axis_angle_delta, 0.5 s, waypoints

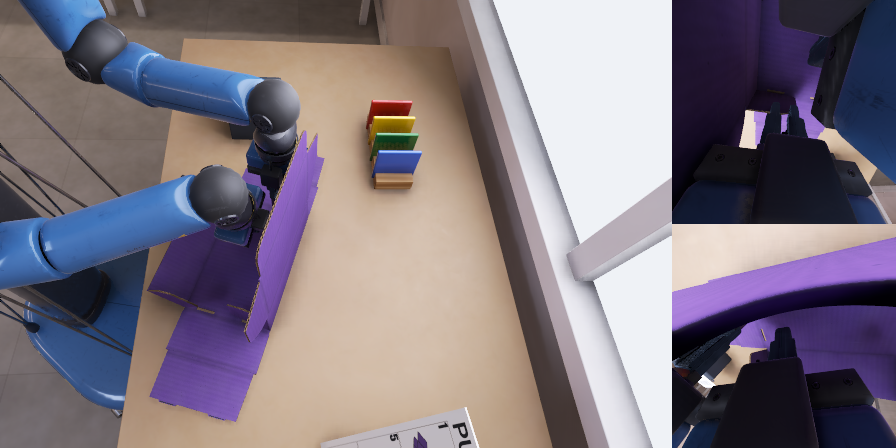R 443 26 69, 4 32 -95, -12 -94 -32, 0. L 481 100 80, 1 -1 -100, -99 12 -1, 13. Base. Camera 585 -327 769, 1 48 -88, 99 13 8

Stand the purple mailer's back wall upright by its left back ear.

right position: -5.1 -9.8 5.2; rotation: -0.99 0.14 0.00 11.9; gripper: 0.0
left position: -0.3 0.1 -0.7; rotation: 0.25 0.97 0.04 1.0; gripper: 1.2
base: 0.0 0.0 0.0
